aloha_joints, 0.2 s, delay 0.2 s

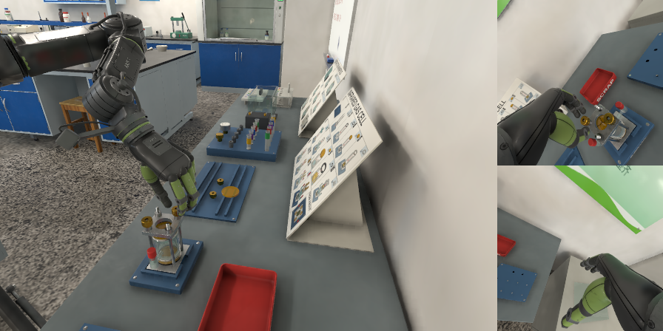R joints 117 37 -76 95 82 -98 56, 501 -147 423, 0 0 -100, 100 0 0, 96, tips 15 -12 123, 21 106 124, 4 106 125, -13 107 122, -28 104 102. L joints 113 67 -125 125 47 -58 68, 471 283 139, 8 11 -99, -99 6 -8, 25, tips 15 -27 124, 24 -67 125, 6 -67 125, -10 -40 66, -21 -39 59. Torso joints 452. Base. Camera 787 -55 467, -38 79 -48, 90 44 1
[1.981, 1.163, -2.173, 2.183, 0.828, -1.018, 1.188, 0.26, 0.015, -0.027, 0.124, 0.024, -0.067, 0.125, 0.006, -0.067, 0.125, -0.010, -0.040, 0.066, -0.021, -0.039, 0.059, 2.034, 0.647, -1.334, 1.656, 1.437, -1.707, 0.984, 1.00, 0.015, -0.012, 0.123, 0.021, 0.106, 0.124, 0.004, 0.106, 0.125, -0.013, 0.107, 0.122, -0.028, 0.104, 0.102, 0.452, 0.000, 0.000, 0.000]

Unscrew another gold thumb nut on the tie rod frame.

[2.036, 1.278, -2.228, 2.042, 1.305, -0.630, 0.266, 0.26, 0.015, -0.026, 0.124, 0.024, -0.066, 0.125, 0.006, -0.068, 0.125, -0.010, -0.040, 0.065, -0.021, -0.039, 0.059, 2.034, 0.646, -1.335, 1.654, 1.436, -1.707, 0.983, 1.00, 0.015, -0.012, 0.123, 0.021, 0.106, 0.124, 0.004, 0.106, 0.125, -0.013, 0.107, 0.122, -0.028, 0.104, 0.102, 0.452, 0.000, 0.000, 0.000]
